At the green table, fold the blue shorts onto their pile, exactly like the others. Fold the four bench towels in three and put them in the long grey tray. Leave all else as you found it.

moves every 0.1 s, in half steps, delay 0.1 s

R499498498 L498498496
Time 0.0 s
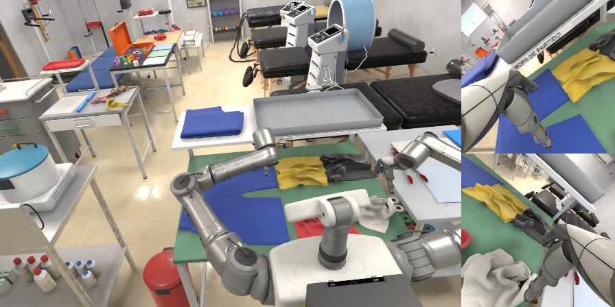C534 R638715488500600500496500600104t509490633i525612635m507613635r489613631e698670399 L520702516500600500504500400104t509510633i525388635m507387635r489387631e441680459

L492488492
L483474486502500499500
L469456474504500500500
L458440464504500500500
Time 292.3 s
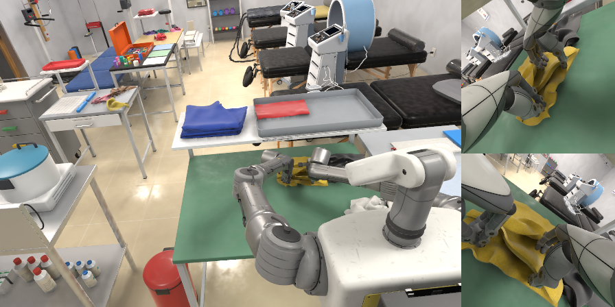C534 R579751546500600500509500600057t513515634i525587635m507588635r489588632e629686448 L548751542500600501434501425000t519450633i526445636m505457631r489449632e497669448

R500508491t498486499i500515499m500516500r500510500 L501494482t504469482
R502508490t497484499i500517499m500518500r500510500 L499490483t504469483e485484500
R501508488t497482498i500517498m500519499r500510499 L499486483t504470483i493523489
R501508488t497483497i499516497m499519498r500510499 L499484483t504470483
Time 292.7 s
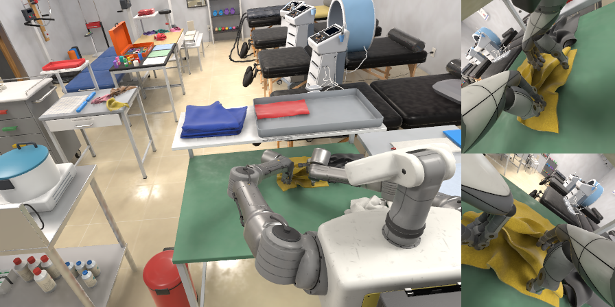C534 R579751545500600501509499600090t510499634i525606635m507605635r489601632e630687448 L547750539500600501434501425000t519449633i526444636m505457631r489449632e492665448

R501506488t498484496i499514496m499518498r500510500 L501488482t503470483
R502504490i500504499m499512499r500507500 L499486483t503470483
R502502490t500497498i500495502m500505500r500504500 L501490482t503470483
R502502490t500502500i500493503m500499501 L499494483t499506502i498501499m501488504r500496500
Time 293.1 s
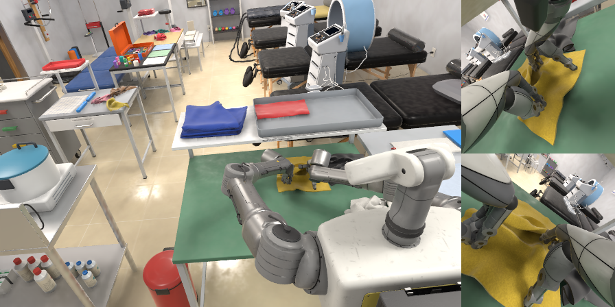C534 R579752543500600501509499600104t508480629i525619632m506625633r489612631e632688447 L547747536500600501434501425000t519449633i527444636m505457631r489449632e488663447

R500502491t501506503i500494503m500495502 L501498482
R500502491t501507503i501494502m500492502 L501498482t500502500i498503499m501491503
R501502488t501507503i501494502m500490502 L499498483t501494497i498508497m500496502
R501504488t501506502i501495502m500490502 L500498485t501497498i499507497m500496502
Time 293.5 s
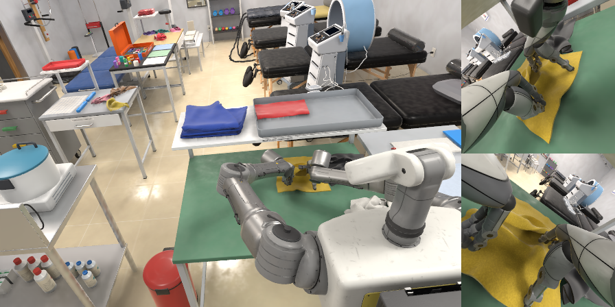C534 R578751542500600501509499600104t508486632i525614634m506622634r489613631e633688447 L547747533500600501434501425000t518451633i526442637m506451632r489445632e484662446

R502504490t501505502m500491502 L502500484t500501500i499505499m500495503
R501504488m500492502 L500500485i499504499
R500506489t501504501m500492501 L499500483
R500506489i499498500m500493501 L499498483t500501500
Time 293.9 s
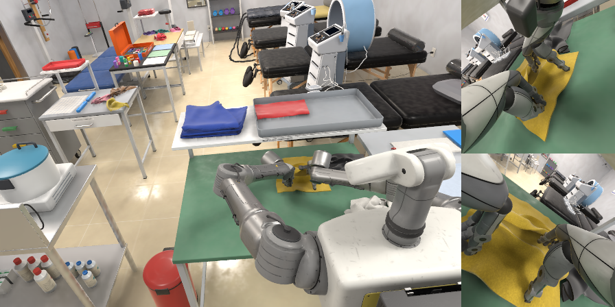C534 R578751541500600501509499600104t509491633i526611635m507615635r489613631e634689447 L547747531500600501434501425000t518452633i526444636m506451632r489445632e482662445

R500506489t500501500i499499500m500493501 L501498482t500501499i499501499
R501506488 L500500485
Rt500499500 L500500489
Ri500500499 Lm500495503
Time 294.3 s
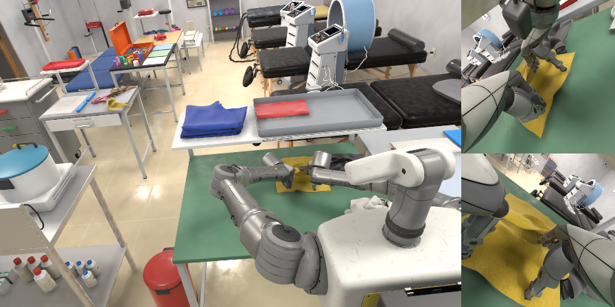C534 R578751540500600501509499600103t509493634i525611635m507612635r489613631e635689447 L547747528500600500434501425000t518455633i525445636m506450633r489445632e479662444

Rt500499500 Li501499500
Ri500499500 Lm500499500
Ri500497502
Rt500499499i500500501
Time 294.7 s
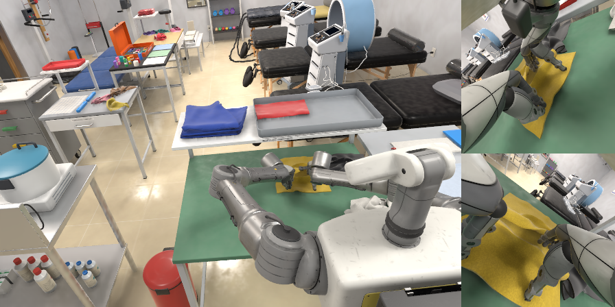C534 R578751540500600501509499600104t509491633i525610635m507612635r489613631e635689447 L547747528500600500434501425000t518456633i526446635m506446635r489445632e479662444

Ri500502500
Ri500503499m499496501
hold
Ri500502499
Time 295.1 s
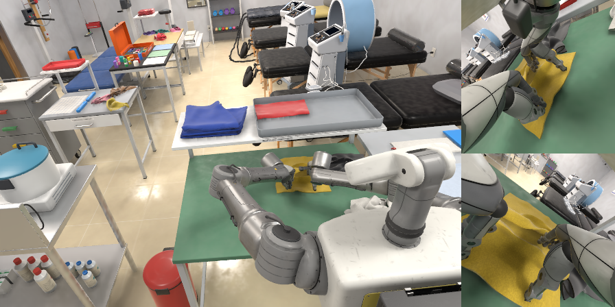C534 R578751540500600501509499600104t509490633i525612635m506612635r489613631e635689446 L547747528500600500434500425000t518456633i526446635m506446635r489445632e479662444

R502506495t500501501m500496502 Lt500498499
hold
Rt500502500m500496502 Li501498500
hold
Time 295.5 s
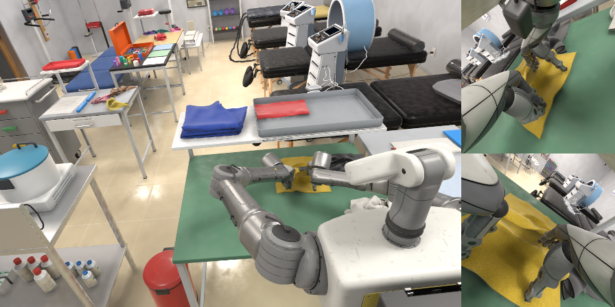C534 R578751539500600501509499600104t509491633i525613634m506613636r489613631e635689446 L547747528500600500434501425000t518456633i526446635m506446635r489445632e479662444

R503506497t501504501i500494501m500496500r500497500 Lt500499499i502493502m501499500r500498500
R503500497t501506501i500490501m500494499r500494500e492490506 L502496499t498512501i503485503m501487502r500490501
R503490497t501509501i500489501m500491500r500491500 L502492499t495530502i502468503m501472502r500471501
R501480497t502511500i500490500m500489500r500490500 L501486497t494536501i500462500m500470501r500469500
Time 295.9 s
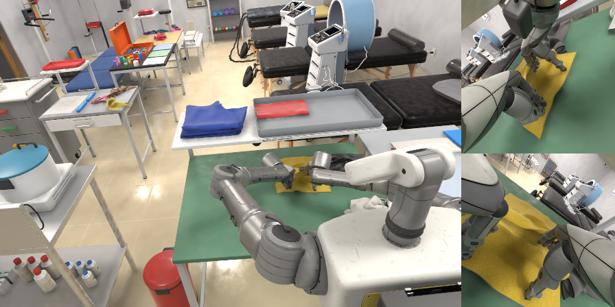C534 R578751539500600501509499600096t510495634i525605635m506609635r489608631e636688447 L547747528500600500434500425009t516463633i527438638m507438636r489438632e480662445

R500472496t502510500i500495500m500489500r500490500 L500484496i500473499m499481499
R500472496t501503500i500496500m500490500r500495500 L500486496500498500500i498485497m499486499r500488499
R502480495497498499500t501503500i500496500m500495500r500495500 L500490496498494501500t500503499i498496497m500492499r500493499
R504486494497496499500t500504500i500498500m500501500r500494500 L498494496498490501500i498500498
